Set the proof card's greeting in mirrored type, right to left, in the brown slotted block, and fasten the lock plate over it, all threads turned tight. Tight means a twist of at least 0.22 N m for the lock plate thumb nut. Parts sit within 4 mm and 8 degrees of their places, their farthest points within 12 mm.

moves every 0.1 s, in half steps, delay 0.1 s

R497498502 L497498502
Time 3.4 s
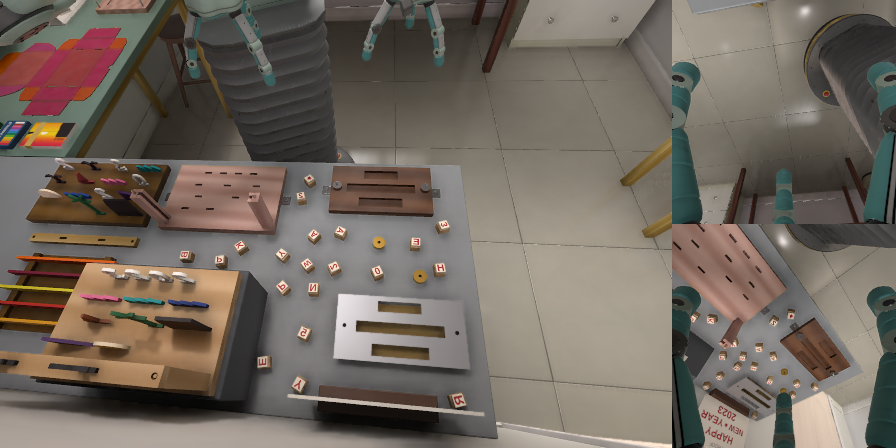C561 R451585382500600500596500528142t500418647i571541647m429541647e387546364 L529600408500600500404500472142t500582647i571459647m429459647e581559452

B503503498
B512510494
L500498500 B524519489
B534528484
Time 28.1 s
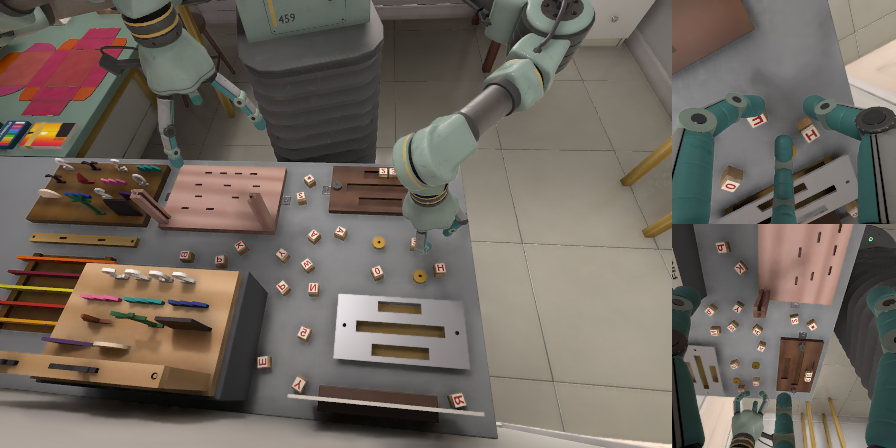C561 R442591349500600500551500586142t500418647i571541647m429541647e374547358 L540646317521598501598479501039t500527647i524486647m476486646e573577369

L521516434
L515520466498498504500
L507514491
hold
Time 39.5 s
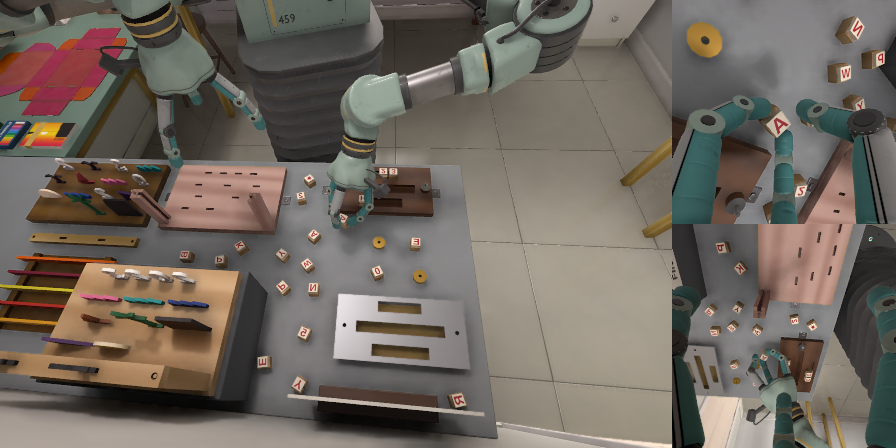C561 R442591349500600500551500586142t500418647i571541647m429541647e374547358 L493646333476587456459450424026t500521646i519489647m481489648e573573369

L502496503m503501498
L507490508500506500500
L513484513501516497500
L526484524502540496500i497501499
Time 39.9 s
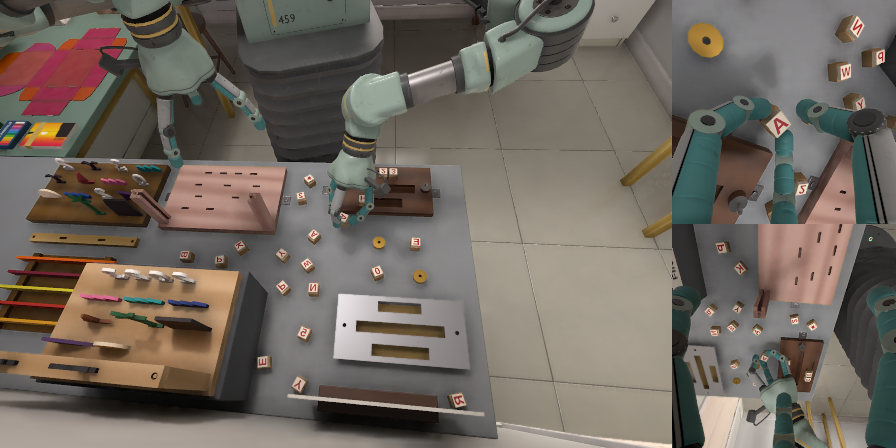C561 R442591349500600500551500586142t500418647i571541647m429541647e374547358 L494645334475587457455451425026t500521646i519489647m482490647e575572369

L537488536501562495500
L549492543500580496500i496501498
L550490545496586498500e566456549
L545492541492582502500e551458544
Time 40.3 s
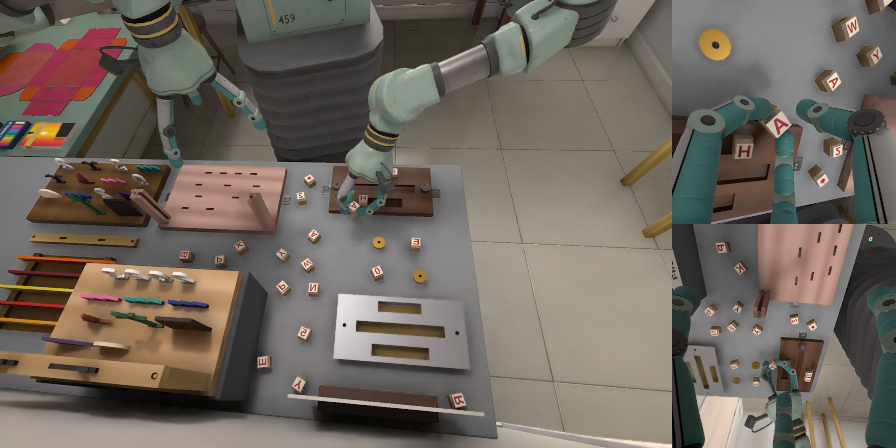C561 R442591349500600500551500586142t500418647i571541647m429541647e374547358 L501643341462588472425453453026t500521646i518490647m481490647e586565377

L538494538491574505500m504501499e540458537
L535498535490568506500e533472532
L534498534489564509500
L532502530487558510500i496500499
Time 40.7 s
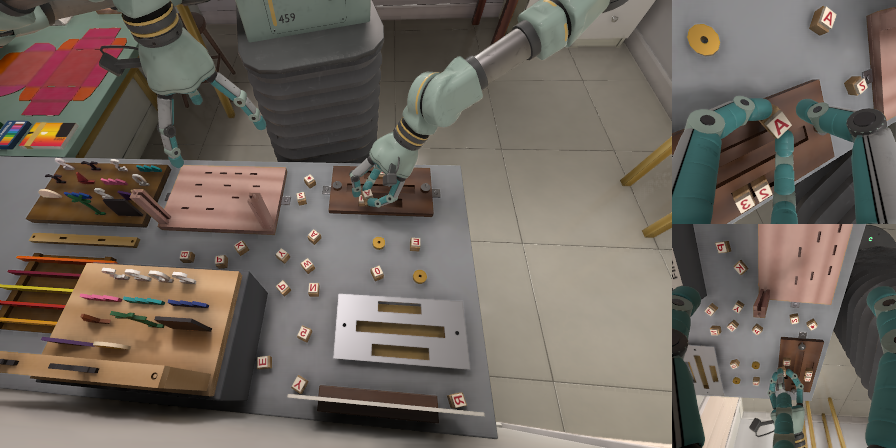C561 R442591349500600500551500586142t500418647i571541647m429541647e374547358 L508643348449585487415448494026t500521646i518490646m481490647e594559384

L522506522489544509500
L510506513492530507500
L502504508498516504500m505500498
hold
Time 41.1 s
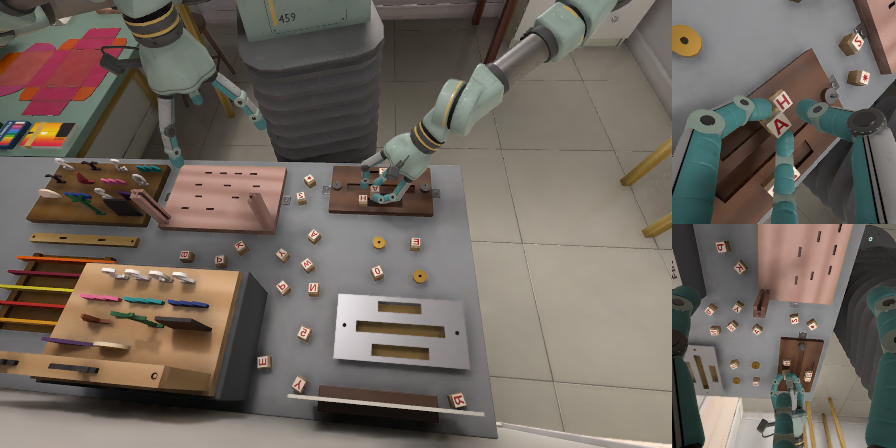C561 R442591349500600500551500586142t500418647i571541647m429541647e374547358 L511644351442582495419444515026t500521646i518489647m482490647e598564388

hold
L498498501
hold
L499500503497500499500
L495506503494500494500
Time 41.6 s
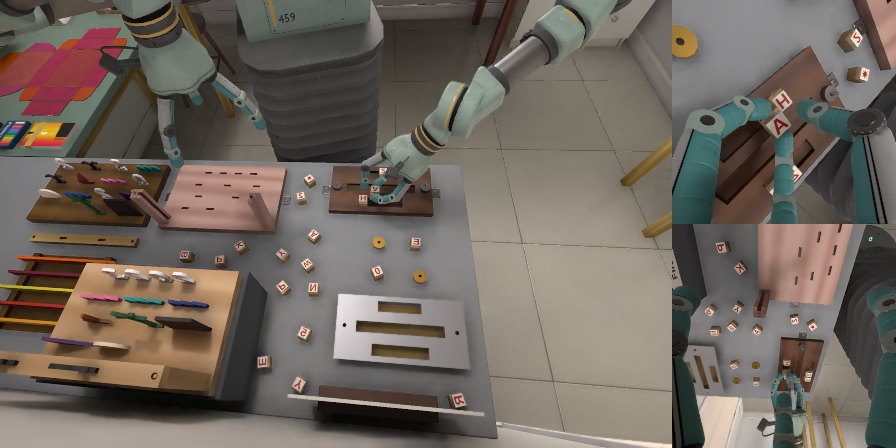C561 R442591349500600500551500586142t500418647i571541647m429541647e374547358 L511644351442582495419444515026t500521646i518489647m482489646e598564388

L492512502490500492500i495501499
L492514502
L496516505496500498500m505501499
L499518505
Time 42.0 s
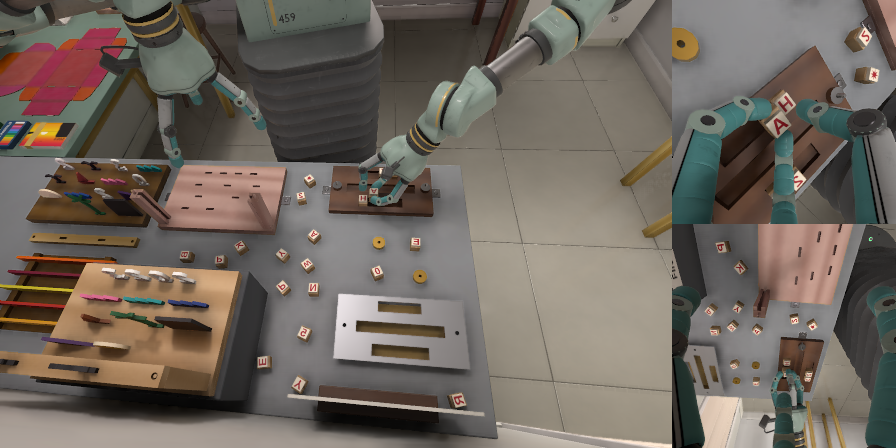C561 R442591349500600500551500586142t500418647i571541647m429541647e374547358 L510646351445583492417447518026t500521646i518489647m482489646e596563386

L500520504i495501498
L499516503
L499508503
L499502505m505501498
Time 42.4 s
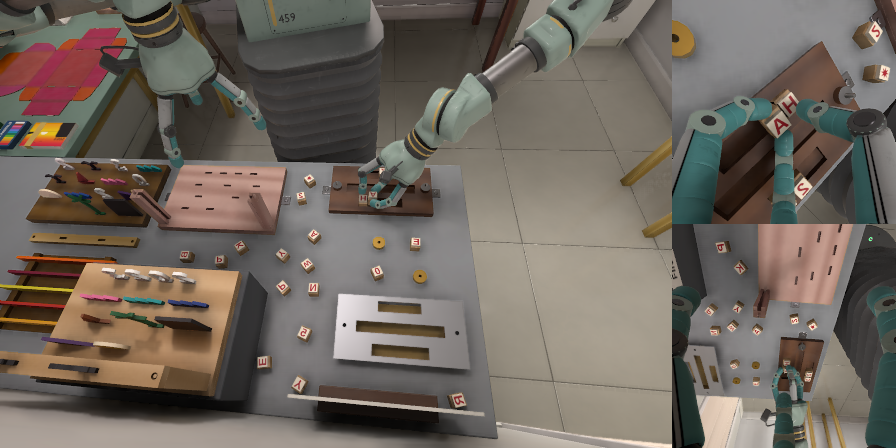C561 R442591349500600500551500586142t500418647i571541647m429541647e374547358 L510650351445583492417447518026t500521646i518490647m482489647e595565385

L501500506502500499500
L499502503511500498500
L499504498518500499500
L492506495524500497500
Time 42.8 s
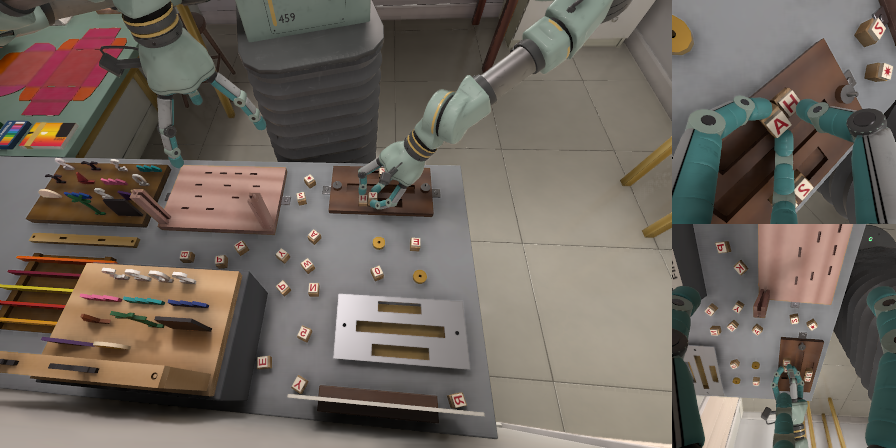C561 R442591349500600500551500586142t500418647i571541647m429541647e374547358 L510651351446584495417447516025t500521646i519490647m482490647e594566384

L491504493522500498500i494500498
L492502498515500498500
hold
hold
